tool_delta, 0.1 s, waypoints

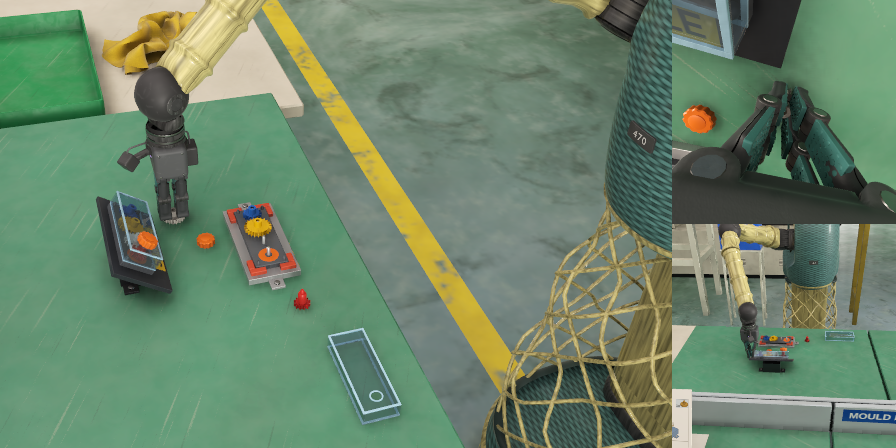R -249 935 1185, 0 100 1, -31 -1 95, 7. Base. Camera 961, 3 63 78, 100 -4 0

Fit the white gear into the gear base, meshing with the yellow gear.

R498498475500500500493 B500500500
